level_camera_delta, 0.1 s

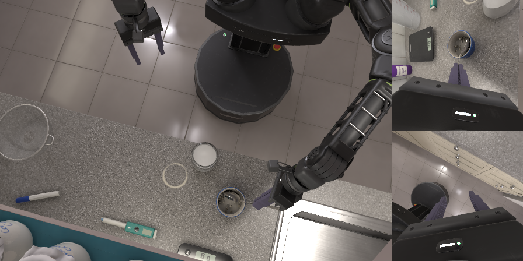R -138 809 416, 7 98 -16, -90 0 -43, 66. L 185 886 -19, -43 83 -36, 42 54 73, 2. Camera 968, 0 98 22, 100 0 0

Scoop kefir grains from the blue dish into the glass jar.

R500500500 L498503500499495500498
